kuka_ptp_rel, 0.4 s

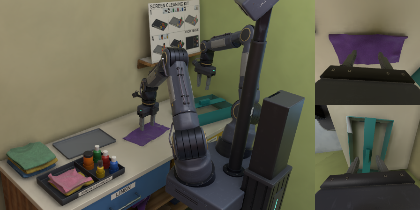R joints 5 17 -16 89 -15 68 -103, 440 -396 192, 0 1 -100, 100 -4 0, 50. L joints -44 58 -26 83 5 50 26, 494 -26 46, 1 -1 -100, 3 -100 1, 66. Torso joints 502. Base. Camera -549 1070 854, 61 -68 -41, -72 -69 7

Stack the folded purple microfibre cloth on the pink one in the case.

R: PTP_REL {A1 1.65, A2 0.83, A3 -1.51, A4 -2.27, A5 0.89, A6 0.46, A7 2.89}
L: PTP_REL {A1 0.03, A2 2.56, A3 -0.69, A4 -0.94, A5 1.54, A6 -0.83, A7 4.24}
